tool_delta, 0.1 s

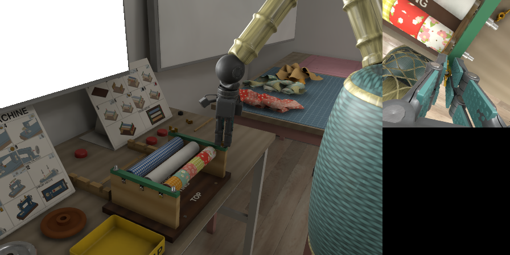R 126 495 1015, -1 100 0, 24 0 97, 10. Base. Camera 1394, 2 41 91, 100 -4 0

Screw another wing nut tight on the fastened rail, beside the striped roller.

R499500501499499518532 B500500500
